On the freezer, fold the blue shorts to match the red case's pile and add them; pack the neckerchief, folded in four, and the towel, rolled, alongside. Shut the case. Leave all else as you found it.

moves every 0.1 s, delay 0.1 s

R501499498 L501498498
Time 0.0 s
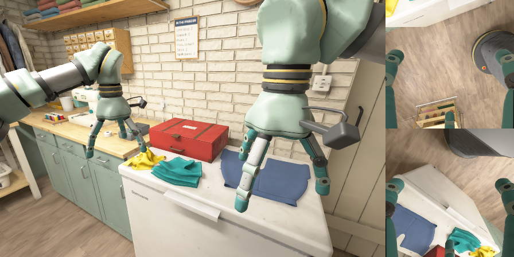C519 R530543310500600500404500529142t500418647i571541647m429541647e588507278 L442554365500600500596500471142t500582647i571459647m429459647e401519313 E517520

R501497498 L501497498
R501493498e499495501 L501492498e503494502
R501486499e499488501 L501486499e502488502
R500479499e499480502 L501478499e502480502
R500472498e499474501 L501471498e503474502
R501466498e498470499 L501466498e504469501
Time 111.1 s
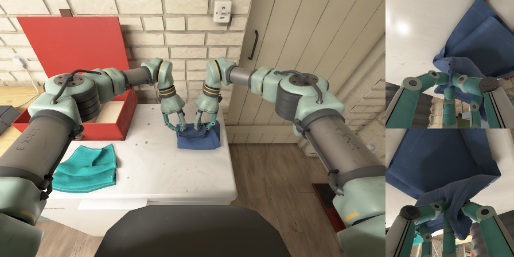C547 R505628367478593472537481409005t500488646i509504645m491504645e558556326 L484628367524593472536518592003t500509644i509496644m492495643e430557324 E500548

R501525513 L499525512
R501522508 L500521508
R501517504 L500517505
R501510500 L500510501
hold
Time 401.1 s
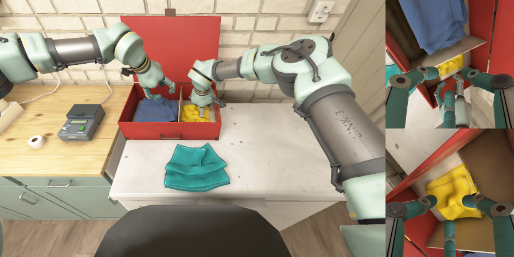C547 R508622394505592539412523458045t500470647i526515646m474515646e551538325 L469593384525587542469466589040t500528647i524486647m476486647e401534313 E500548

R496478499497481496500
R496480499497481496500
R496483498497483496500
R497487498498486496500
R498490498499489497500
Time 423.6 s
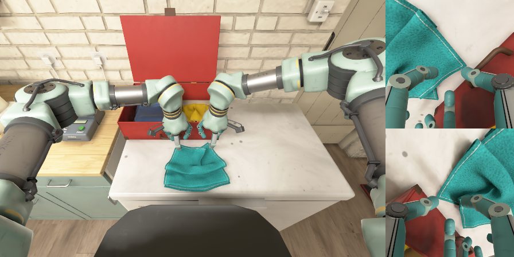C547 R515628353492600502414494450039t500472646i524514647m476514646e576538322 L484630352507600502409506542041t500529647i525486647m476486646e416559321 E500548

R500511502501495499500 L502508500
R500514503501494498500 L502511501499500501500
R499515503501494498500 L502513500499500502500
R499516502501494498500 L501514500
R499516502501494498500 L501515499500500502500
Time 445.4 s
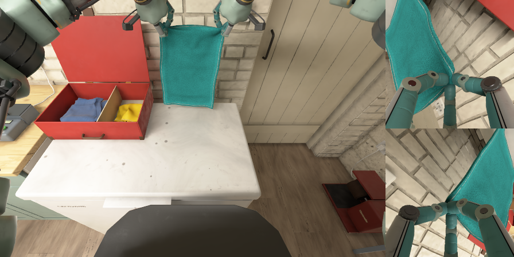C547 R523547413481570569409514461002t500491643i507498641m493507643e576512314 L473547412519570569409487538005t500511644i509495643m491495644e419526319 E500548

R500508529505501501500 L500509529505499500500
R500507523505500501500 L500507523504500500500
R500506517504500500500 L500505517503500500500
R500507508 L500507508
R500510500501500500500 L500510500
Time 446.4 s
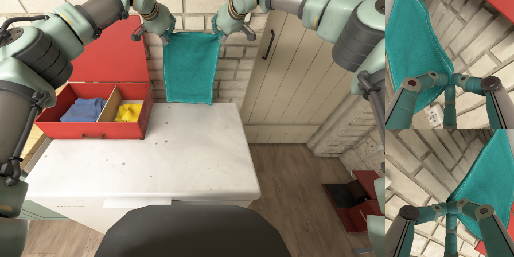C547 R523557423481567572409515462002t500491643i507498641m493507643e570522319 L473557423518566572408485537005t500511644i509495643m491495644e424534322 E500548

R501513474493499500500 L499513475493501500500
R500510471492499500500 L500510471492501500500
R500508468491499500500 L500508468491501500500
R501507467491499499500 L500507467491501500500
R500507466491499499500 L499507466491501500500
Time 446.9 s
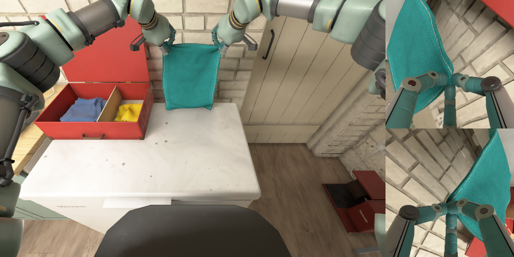C547 R523563413480573565409511460002t500491643i507498641m493507643e576520317 L473564413519573566409489539005t500511644i509495643m491495644e418535320 E500548

R500507466491499499500 L500507466491501501500
R500508466491499500500 L500507467491501501500
R500509468491499500500 L500509469491501500500
R501510470491499500500 L500511470491501500500
R500512472491499500500 L500513472491501500500
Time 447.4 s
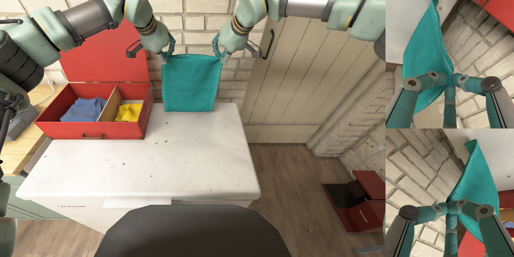C547 R523567400480581555410507458002t500491643i507498641m493507643e582517314 L473567400519581556409493541005t500511643i509495643m491495644e412533318 E500548

R500514473492499500500 L500514473492501500500
R500516474492499500500 L500516474492501500500
R500518475492499500500 L500517475492501500500
R500519475492499500500 L500519475492501500500
R501520475492499500500 L500519475492501500500
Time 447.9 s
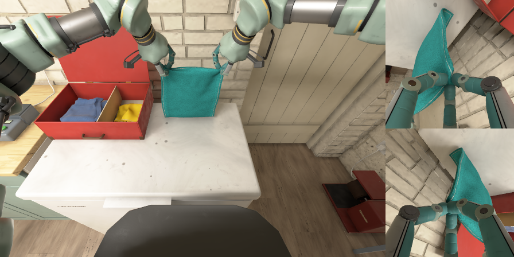C547 R523574389480587545410502456002t500491643i507498641m493507643e586517313 L473574389520587546410498543005t500511643i509495643m491495644e408535317 E500548

R501521476492499500500 L500521476492501500500
R500521476492500500500 L499521476492501500500
R500522476492500499500 L500522477492501500500
R500522477492499499500 L500522477492501500500
R500522477492499500500e502508502 L500522477492501501500
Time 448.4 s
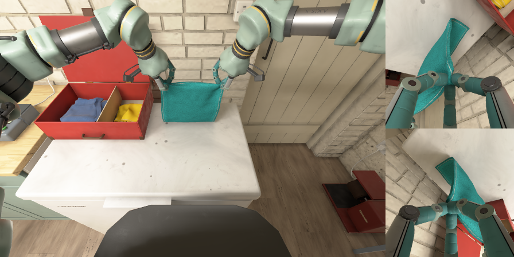C547 R523583380479591535411497455002t500491643i507498641m493507643e588520313 L473583379521591535410503544005t500511643i509495643m491495644e405539316 E500548

R500522477492499500500 L500522477492501501500
R500522477492499500500 L500521477492501500500
R500522477492499500500 L500522477492501500500
R500521477492499500500 L500521477492501500500
R500521477492499500500 L500521477492501500500
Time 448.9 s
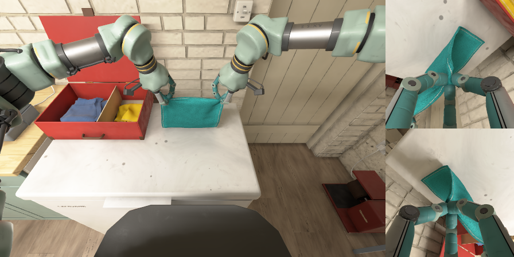C547 R523593371479595524411492455002t500491643i507498641m493507643e590523313 L473593370521595525411508544005t500511643i509495643m491495644e403543316 E500548

R501521477492499500500 L500521477492500500500
R501522477492499500500 L499521477492500500500
R501522477492499500500 L500521477492501500500
R500521478492499500500 L500522478492501500500
R500522478492499500500 L500522478492501500500
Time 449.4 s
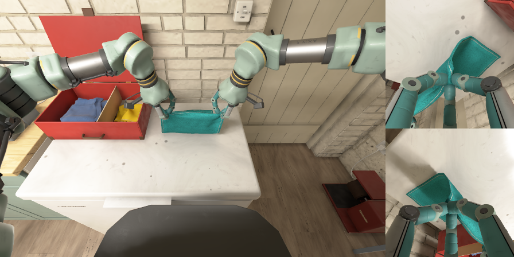C547 R523602361479597513412487455002t500491643i507498641m493507643e592527314 L473602361521597514411513544005t500511643i509495643m491495644e401548315 E500548

R500522478492499500500 L500522478491501500500
R500522478492499500500 L500522478491501500500
R500522478492499500500 L500522479492501500500
R500523479492499500500 L500523479492501500500
R500523479491499500500 L500523479492501500500
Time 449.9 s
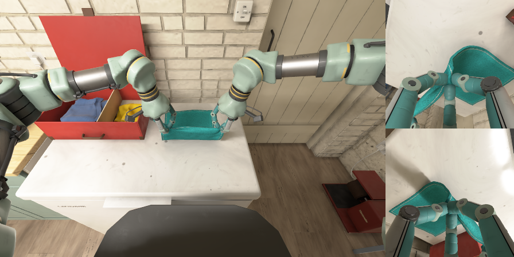C547 R523612352479598502412482455002t500491643i507498641m493507643e592533315 L473612352521598502412518543005t500511643i509495643m491495644e400554315 E500548

R500523480491499500500 L500524479491501500500
R500523480490499500500 L500523480490501500500
R500524480490499500500 L500524481490501500500
R500524481490499500500 L500523481490501500500
R500523482491499500500 L500523482491501500500e504514500
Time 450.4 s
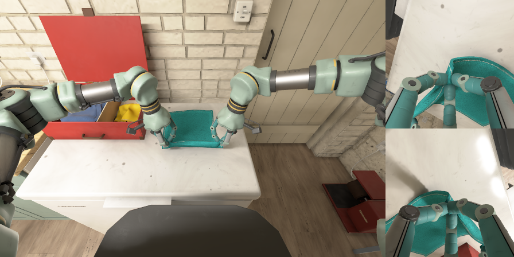C547 R523622344479597488413476457002t500491643i507498641m493507643e592540316 L473622344521597489412524542005t500511643i509495644m491495644e400560314 E500548

R501522483492499500500 L500521483492501500500e504512500
R501518486493499500500 L500518485493501500500
R501514488 L500514489495501500500
R500508492497500500500 L500508492
L500504496498500500500
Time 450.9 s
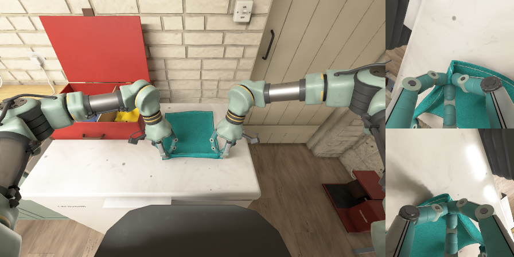C547 R523631338479595477413471459002t500491643i507498641m493507643e591546317 L473631337521595478413528540005t500511643i509495644m491495644e401566314 E500548

hold
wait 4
L499498499
hold
hold
R500501500497499499500 L500500499497501500500
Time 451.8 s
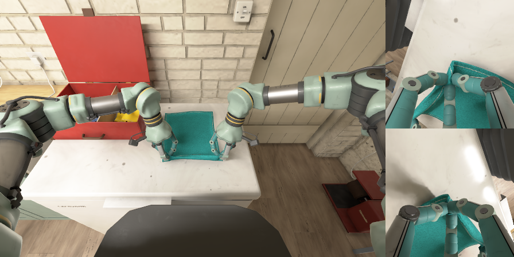C547 R523632337479595476413471459002t500491643i507498641m493507643e591547318 L473632337521595476413529540005t500511643i509495644m491495643e402566314 E500548

R500503500493498499500 L500503499494501500500
R500506501489497499500 L500506499489503501500
R499508502485497499500 L499508499485503501500
R499510503482496499500 L499510499482504501500
R499512503480496499500t500517489 L499511499480504501500
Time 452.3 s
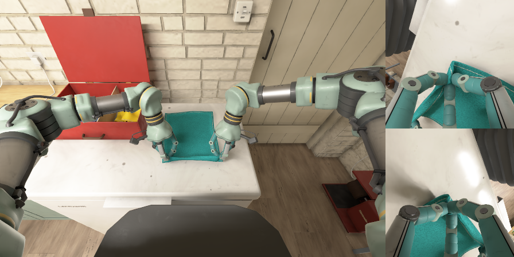C547 R523634337481592466414468460002t500491643i507498641m493507643e586550320 L473634337519592466414533539005t500511643i509495644m491495643e405567316 E500548

R499513503479496500500 L499513500479504501500
R498513503480497500500m523483480 L499512500480504500500
R498512503481498500500 L499512501481503500500
R498511503483498500500 L498511502483502500500
R499509503485498500500 L498510502485501500500
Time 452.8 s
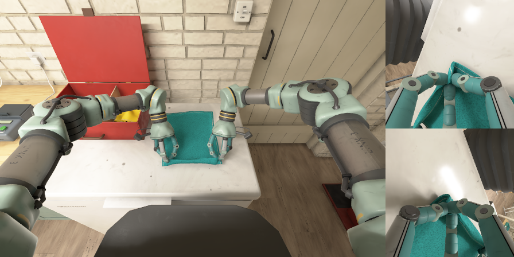C547 R523640338484578440416458467002t500491643i507499641m493508643e570560324 L473639336516578440415543532005t500510643i509494644m491495643e419570320 E500548

R499506502489499501500 L499507501489501499500
R499503500i476492483 L500504500i474515479
R500501498497500500500 L500500499497500500500
R500499497 Lm525515480
hold
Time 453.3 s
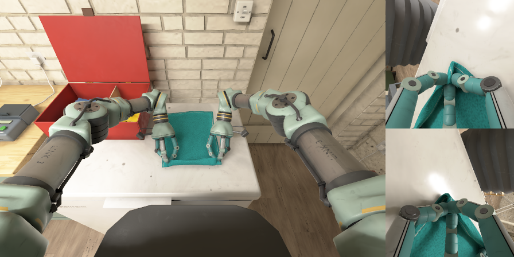C547 R522642340484568429416453473002t500491643i507499642m493508643e557568324 L472642337516568429416548526005t500510643i509494644m491495643e431574322 E500548

hold
hold
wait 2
R502498496 L500499496
hold
hold
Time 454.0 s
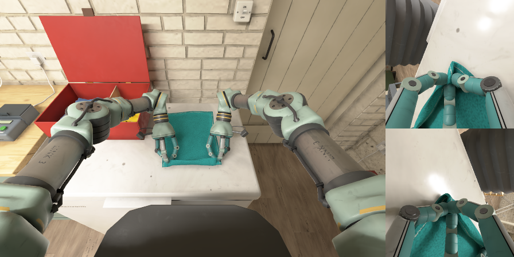C547 R522643340485568428416453473002t500491643i507499642m493508643e556569324 L472642337516568428416547526005t500510643i509494644m491495643e432574322 E500548

R501498496
L499498497
hold
hold
R500498499501500500500 L499498499
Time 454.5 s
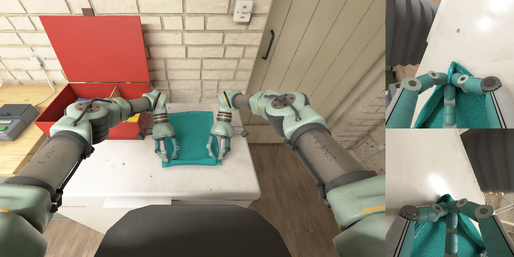C547 R522642339485568428416453473002t500491643i507499642m493508643e557568324 L472642337516568428416547526005t500510643i509494644m491495643e431574322 E500548

R500498500 L499498501501500500500
R499498503502500500500 L499498503
R499497505502500500500 L499498505
R499497507503500500500 L499498507502500500500
R500498507503500500500 L499497508
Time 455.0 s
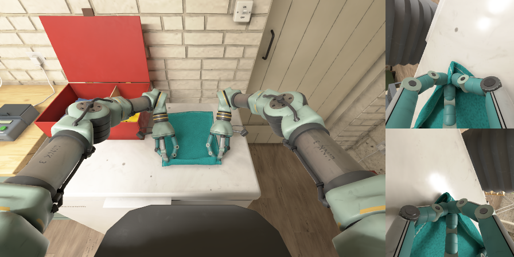C547 R522642341485569429416453472002t500491643i507499642m493508643e556569324 L472642338516568429416547526005t500510643i509494644m491495643e432574322 E500548

R500498507503500500500 L498498509503500500500
R499498507503500500500 L498498509504500500500
R499498507504500500500 L498498508505500500500
R500498507 L498498507505500500500
R500498505503500500500 L499499505
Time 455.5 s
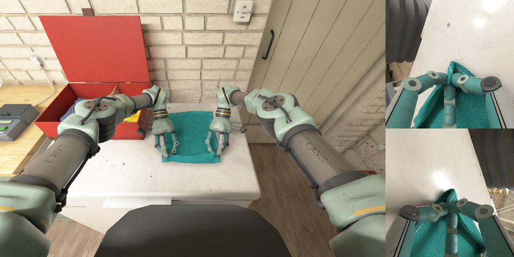C547 R521642346485572432416454471002t500491643i507499642m493508643e551570324 L472642343516571432416546528005t500511643i509494644m491495643e436573322 E500548

R500498502 L499499503503500500500
R501498500502500500500
R501498497
hold
hold
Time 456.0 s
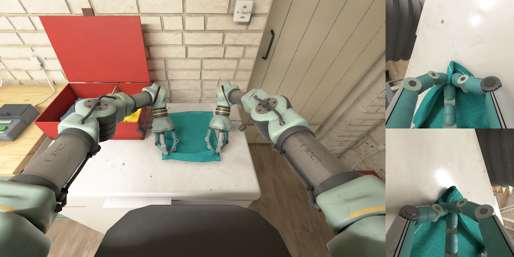C547 R521643348485574435416455469002t500491643i507499642m493508643e549571324 L471642346516574435416545530005t500511643i509494644m491495643e436572323 E500548

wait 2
L499498497i475515480
L499497497t500489493i482510487m517510488
L500496497t500503500i499501497m501501498
L500495498t500513503i511494502m489494503
L500495498t500514503i513493502m487492503
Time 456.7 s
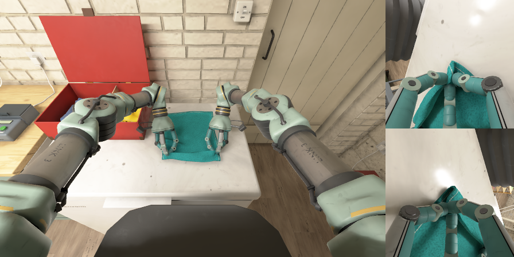C547 R521642348485574435416455469002t500491643i507498642m493507643e549571324 L471642346516574435416545530008t500513644i510494644m490495643e436572323 E500548

L500494498t500513503i513492503m486491503
L500493499t500505501i506496502m493496502
L500492501i502499501m498499501
L500491502502499500500t500499500i499501500m501501500
L500491502505499501500i500501500m501500500
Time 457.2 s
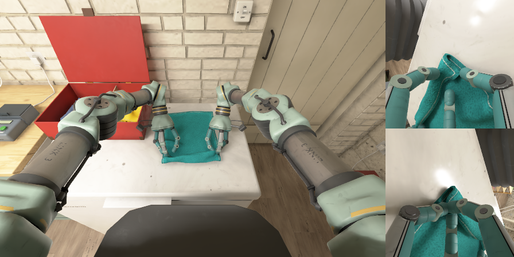C547 R521642348485574435416455469002t500491643i507498642m493507643e549571324 L471640347516574435416545530036t500526647i523487647m477487647e437571323 E500548

L500489502508499501500
L499487501510499501500t500501500i501499500m499499500
L500484500512499500500
L500483498514499501500t500503500i502498500m498499500
L502481495515499501500m498499500
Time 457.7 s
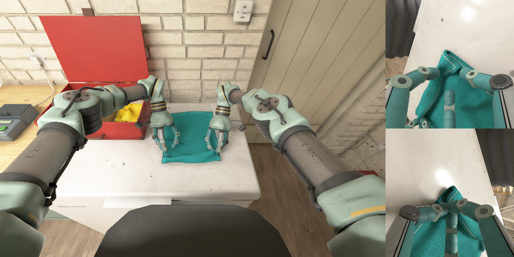C547 R521642348485574435416455469002t500491643i507498642m493507643e549571324 L471636349516582445415540534037t500526647i523487647m477486647e429567323 E500548

L503482493516499502500t500503500i502499500m497499500
L505482491515499501500m498499500
L505484490514499501500i502499500
L505486490511499501500
L504489491509500501500
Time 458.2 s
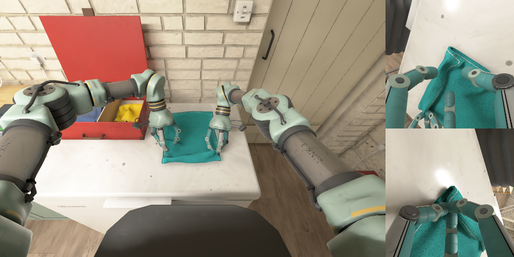C547 R521642348485574435416455469002t500491643i507498642m493507643e549571324 L473630347515592463414530541043t500530647i525485647m475485647e415561320 E500548

L503492493
hold
L501498497501500500500
hold
hold
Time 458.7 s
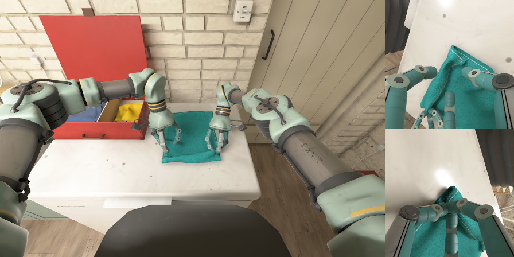C547 R521642348485574435416455469002t500491643i507498642m493507643e549571324 L473628345514594469414527542044t500530647i526485647m474485647e411559319 E500548

hold
Rt500515491i480492485m520485483
R501497496t500503498i493499496m508492494
R501496496t500490503i508508504m492501502
R501495496t500485504i514512505m486505504
Rt500484504i515516506m484505504
R501495496t500492502i510511503m489505502
R501495498503500500500i503505501m496502501
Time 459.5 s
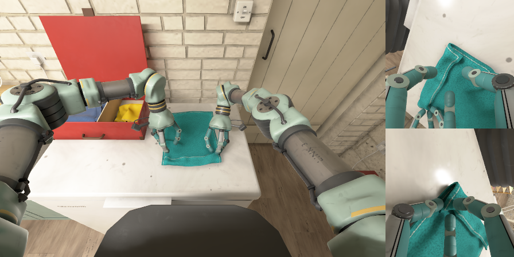C547 R521642349485574435416455469025t500478646i518508646m483510646e549570324 L473628345514594469414527542044t500530647i526485647m474485647e411559319 E500548

R501494501506501500500
R501494503508501500500i500499500
R501494505508501500500t500499500i501500500m499500500 Lm499500500
R501493507510501500500e516491501 L501498498501500500500
R500492507512501500500t500497500i502501500m498502500 L501498498503500501500t500501500m499499500
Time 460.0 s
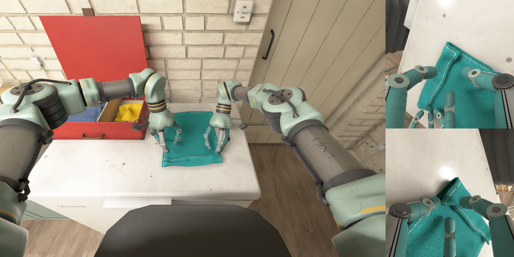C547 R522641350484579440416458467034t500475647i522513647m478512647e555565325 L473628345514594469414527542044t500530647i526485647m474485647e411559319 E500548

R500488505515501499500 L502498496505500501500
R499485501517501498500t500497500i502501500m498502500 L504498495507500501500t500502500i501499500m499499500
R498481498518501498500t500497500i503502500m497501500 L505498494509500501500
R496479496518501498500 L505498494510500501500t500502500i502499500m498499500
R495479496518501498500t500497500i503502500m497501500 L505498493510500501500
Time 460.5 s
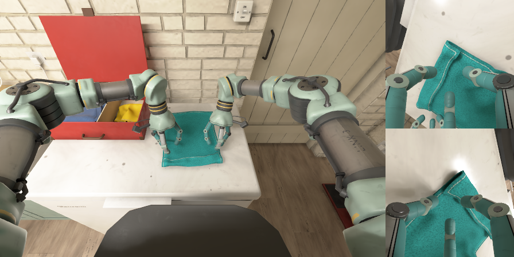C547 R521637353485589458415467460041t500471647i524514647m476514647e568556324 L474628344513596476413523544047t500531647i527484647m473484647e409559318 E500548

R494482495518501498500 L505498493510500501500
R494485492517500498500t500498499i502501499m498502499 L505498493510500501500t500501500
R494487489516500499500t500498499i502501499m498502499 L505498494511501500500t500501500i501499500m499500500
R494489485516499499500t500498500i502501500 L505498494511501500500t500501500
R494490482516499499500t500498500i503501500m498501500 L505498494510501501500t500501500i502499500m499499500
